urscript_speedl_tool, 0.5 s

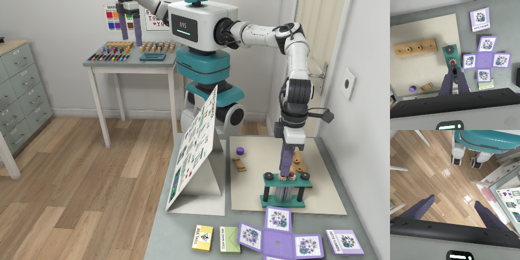R -298 373 1333, 0 100 0, 61 0 -80, 128. L 253 588 670, 0 100 -1, -11 -1 -99, 13. Base. Camera 1539, -2 55 84, 100 3 0

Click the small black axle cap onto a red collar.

speedl(in_tool([0.000, 0.000, 0.000, 0.00, 0.00, 0.00]), a=5) # right
rq_move(0) # right
speedl(in_tool([0.001, 0.000, 0.017, 0.00, 0.00, 0.00]), a=5) # left
rq_move(242) # left
set_base([0.000, 0.000, 0.000])
